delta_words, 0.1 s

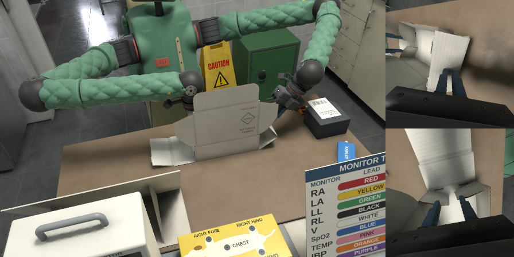R -52 751 819, 1 100 -2, -19 2 98, 45. L 226 748 867, -58 81 -10, 80 59 14, 12. Base. Camera 832, -6 67 74, 100 8 0

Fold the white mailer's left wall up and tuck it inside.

R left 1 down 13 tipaway 1 tipleft 1 open 1 L right 1 down 1 tipaway 0 open 1 B500500500
